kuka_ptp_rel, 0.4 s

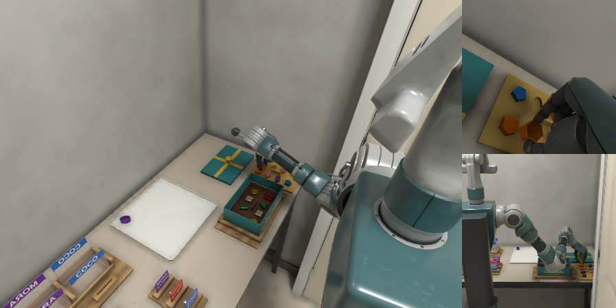R joints 2 36 20 87 -5 -97 80, 375 -588 866, 0 0 -100, -26 -97 0, 12, tips 15 26 124, 15 63 125, 7 44 65, -10 41 58, -21 41 53. Torso joints 787. Base. Camera 170 287 1628, 29 -72 -63, -92 -40 4

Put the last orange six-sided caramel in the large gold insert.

PTP_REL {A1 -7.75, A2 -0.21, A3 10.99, A4 0.85, A5 0.32, A6 -1.33, A7 2.70}
GRIP(0.0)
